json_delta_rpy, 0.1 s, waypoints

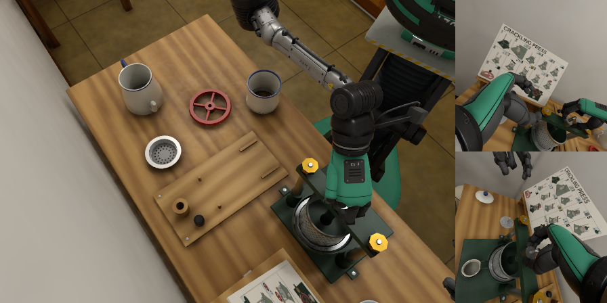R 507 18 256, 0 1 -100, 79 61 1, 23, tips 12 27 124, 24 63 125, 6 67 125, -10 43 56, -22 42 51. L 528 209 322, 15 -89 -42, -99 -17 0, 53, tips 14 -13 125, 23 -80 126, 6 -81 126, -10 -40 66, -21 -39 60. Base. Camera 791 -35 917, -33 -27 -91, -58 81 -3

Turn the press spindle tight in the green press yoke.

{"right": {"position": {"x": 1.3, "y": -0.2, "z": -0.4}, "rotation": {"roll": -0.1, "pitch": 0.0, "yaw": -1.2}, "grip": 0.00, "thumb": {"thumb_x": 13.2, "thumb_y": 26.7, "thumb_z": -9.9}, "index": {"index_x": -1.8, "index_y": -9.5, "index_z": -3.2}, "middle": {"middle_x": -0.7, "middle_y": -13.7, "middle_z": -5.0}, "ring": {"ring_x": -0.1, "ring_y": 0.2, "ring_z": -0.2}, "little": {"little_x": 0.5, "little_y": 0.1, "little_z": 0.3}}, "left": {"position": {"x": 0.5, "y": -0.1, "z": -0.2}}, "base": {"forward": 0.0, "left": 0.2, "turn_left": 0.0}}
